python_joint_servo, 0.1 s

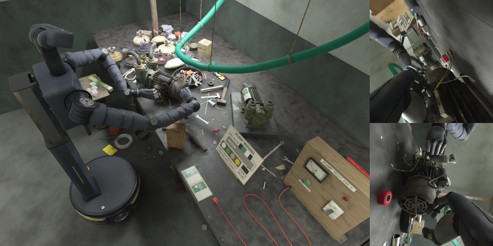R joints 57 19 -47 36 128 -61 -154, 737 -103 894, 74 50 -46, -43 87 24, 26, tips 15 26 125, 24 67 125, 6 67 126, -10 41 66, -21 39 59. L joints 72 29 -123 100 -42 -64 42, 595 74 859, 97 23 -12, -24 97 0, 0, tips 16 -39 107, 19 -53 109, 7 -45 62, -10 -44 56, -22 -42 51. Torso joints 691. Base. Camera 34 -1117 1932, 37 57 -73, 83 -55 0
right.servo_j([0.995, 0.331, -0.813, 0.628, 2.238, -1.063, -2.696])
right.gripper.move(0.026)
right.move_thumb(0.015, 0.026, 0.125)
right.move_index(0.024, 0.067, 0.125)
right.move_middle(0.006, 0.067, 0.126)
right.move_ring(-0.010, 0.041, 0.066)
right.move_little(-0.021, 0.039, 0.059)
left.servo_j([1.250, 0.512, -2.154, 1.749, -0.728, -1.123, 0.734])
left.gripper.move(0.000)
left.move_thumb(0.016, -0.039, 0.107)
left.move_index(0.019, -0.053, 0.109)
left.move_middle(0.007, -0.045, 0.062)
left.move_ring(-0.010, -0.044, 0.056)
left.move_little(-0.022, -0.042, 0.051)
torso.move(0.691)
base.move(0.000, 0.000, 0.000)

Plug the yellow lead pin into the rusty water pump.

right.servo_j([0.998, 0.327, -0.813, 0.620, 2.238, -1.065, -2.699])
right.move_thumb(0.015, 0.027, 0.125)
left.servo_j([1.244, 0.512, -2.157, 1.739, -0.735, -1.119, 0.742])
left.move_thumb(0.020, -0.054, 0.097)
left.move_index(0.022, -0.037, 0.098)
left.move_ring(-0.010, -0.043, 0.056)
